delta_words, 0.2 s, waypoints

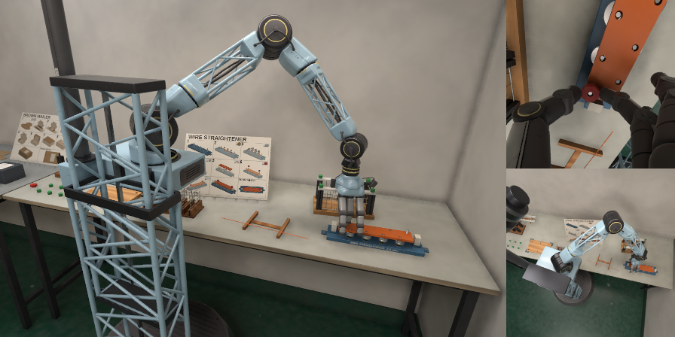R 355 578 1010, 0 100 0, -2 0 -100, 26, tips 0 -26 176, 30 96 175, 0 23 178, -30 95 176. Base. Camera 653, 1 36 93, 100 -2 0

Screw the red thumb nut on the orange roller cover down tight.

R up 1 near 1 ccw 1 open 1t500499499i500500500m500500499r500500500 B500500500
